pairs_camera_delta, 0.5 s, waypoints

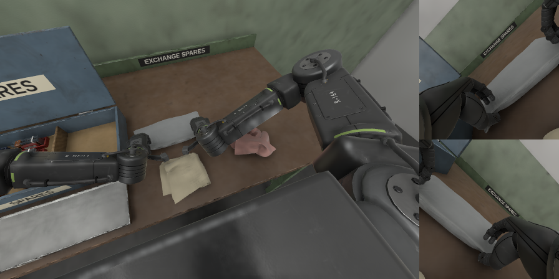R -51 -27 623, -9 31 95, -32 -91 27, 26, tips 13 21 104, 21 59 106, 5 60 105, -8 34 52, -17 33 48. L -230 30 589, -9 31 95, 33 90 -27, 25, tips 13 -21 105, 21 -58 106, 6 -59 105, -8 -34 53, -17 -33 48. Base. Head -20 58. Camera 539, 0 -53 -85

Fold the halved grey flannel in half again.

R: position x=+2 y=-4 z=-15 rotation rx=-4.3 ry=+1.3 rz=-0.8 grip=+15 thumb thumb_x=+0 thumb_y=-8 thumb_z=+0 index index_x=-1 index_y=+7 index_z=+0 middle middle_x=+0 middle_y=+7 middle_z=+0 ring ring_x=+0 ring_y=+0 ring_z=+2 little little_x=+0 little_y=+0 little_z=+2 | L: position x=+1 y=-5 z=-15 rotation rx=-3.8 ry=+1.2 rz=-0.8 grip=+17 thumb thumb_x=-1 thumb_y=+8 thumb_z=+0 index index_x=-2 index_y=-8 index_z=-1 middle middle_x=+0 middle_y=-8 middle_z=+0 ring ring_x=+0 ring_y=+0 ring_z=+3 little little_x=+0 little_y=+0 little_z=+2 | base forward=+0 left=+0 turn_left=+0.0
